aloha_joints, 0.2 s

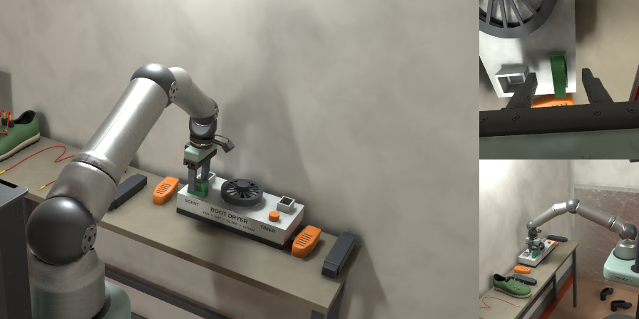R joints -7 61 -1 63 1 56 97, 705 81 110, 0 0 -100, -100 0 0, 64. Torso joints 567. Base. Camera -631 -595 975, 82 34 -46, 43 -90 10
[-0.127, 1.072, -0.013, 1.099, 0.018, 0.970, 1.685, 0.58, 0.567, 0.000, 0.000, 0.000]

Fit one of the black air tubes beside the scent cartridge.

[-0.137, 1.061, -0.018, 1.106, 0.008, 0.974, 1.681, 0.58, 0.567, 0.000, 0.000, 0.000]
